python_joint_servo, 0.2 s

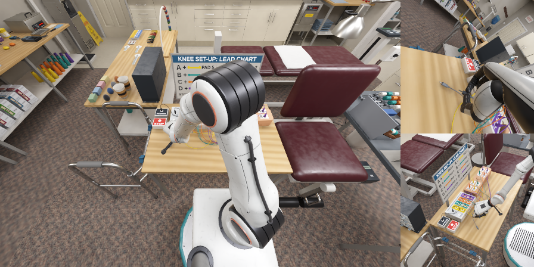R joints -37 25 128 39 -20 -40, 521 307 95, 20 -17 -96, 75 66 4, 0, tips 25 54 155, 26 79 157, 9 65 89, -14 61 79, -32 60 72. Torso joints 562. Base. Head 0 54. Camera 14 158 858, 58 0 -81, 0 -100 0
arm.servo_j([-0.652, 0.435, 2.240, 0.675, -0.344, -0.700])
arm.gripper.move(0.000)
arm.move_thumb(0.025, 0.054, 0.155)
arm.move_index(0.026, 0.079, 0.157)
arm.move_middle(0.009, 0.065, 0.089)
arm.move_ring(-0.014, 0.061, 0.079)
arm.move_little(-0.032, 0.060, 0.072)
torso.move(0.562)
base.move(0.000, 0.000, 0.000)
head.move(0.001, 0.951)

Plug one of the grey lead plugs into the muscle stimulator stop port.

arm.servo_j([-0.621, 0.426, 2.262, 0.441, -0.309, -0.450])
arm.move_thumb(0.029, 0.073, 0.144)
arm.move_index(0.030, 0.060, 0.145)
arm.move_little(-0.031, 0.060, 0.071)
